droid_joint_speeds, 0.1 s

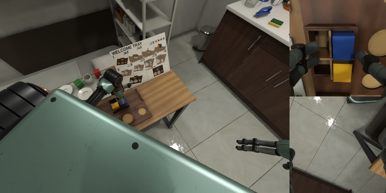R joints -8 91 143 84 -85 -37, 314 -327 340, 0 0 -100, 0 100 0, 126, tips 0 -75 146, 12 74 147, -12 74 147. L joints -12 23 112 22 -98 61, 357 331 100, 1 2 -100, -61 -79 -2, 54, tips 0 36 145, 12 -35 146, -12 -35 146. Torso joints 859. Base. Camera 109 28 802, 42 22 -88, 46 -89 0

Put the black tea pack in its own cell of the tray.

[0.04, -0.13, -0.01, -0.04, -0.13, -0.03, 0.00, 0.000, 0.000, 0.000, 0.000, 0.000, 0.000, 0.000, 0.000, 0.000, 0.28, 0.41, -0.47, 0.32, 0.12, -0.92, 0.56, 0.000, 0.000, 0.000, 0.000, 0.000, 0.000, 0.000, 0.000, 0.000, 0.000, 0.000, 0.000, 0.00]
